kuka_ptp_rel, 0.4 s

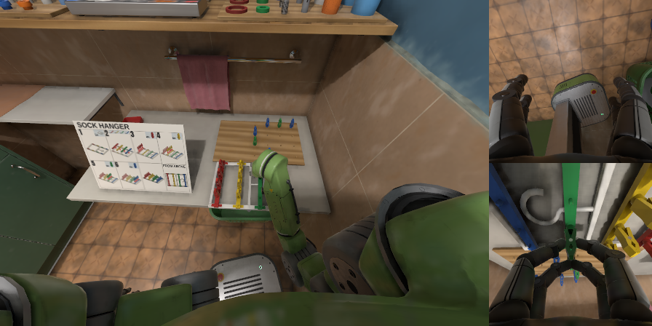R joints -13 -15 28 124 116 137 57, 465 -163 878, 50 -9 -86, 22 97 2, 11, tips 19 -12 146, 18 14 146, -18 6 143, -18 -4 142. L joints 90 -42 46 94 42 -122 107, 83 440 684, 0 0 -100, 91 -42 0, 126, tips 18 74 147, 18 -74 147, -18 -74 147, -18 74 147. Torso joints 631. Base. Head -12 54. Camera 103 -14 1468, 57 -12 -81, -20 -98 0

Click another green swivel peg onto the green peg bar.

R: PTP_REL {A1 -0.10, A2 0.06, A3 -0.43, A4 0.03, A5 0.38, A6 -0.56, A7 0.54}
R: GRIP(11.6)
R: SET_thumb({thumb_x 0.1, thumb_y -23.8, thumb_z 12.3})
R: SET_index({index_x 0.0, index_y 34.5, index_z 19.8})
R: SET_middle({middle_x 0.0, middle_y 25.6, middle_z 15.7})
R: SET_ring({ring_x 0.0, ring_y -25.4, ring_z 15.5})
